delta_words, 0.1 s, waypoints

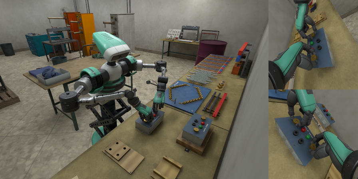R 66 639 754, -1 100 0, 98 1 -18, 20, tips 16 34 123, 24 67 125, 7 69 125, -10 40 61, -21 39 55. L 150 637 859, 1 100 0, 34 0 94, 19, tips 16 -32 123, 24 -65 125, 7 -67 125, -9 -40 58, -21 -39 53. Base. Camera 721, -1 48 88, 100 1 0

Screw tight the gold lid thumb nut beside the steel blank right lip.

R right 3 near 2 cw 38 close 15t500502499i500499499m500498499r500500500l500500499 L right 1 near 3 cw 38 close 14t500498500i500502500m500502500r500500500l500499499 B500500500
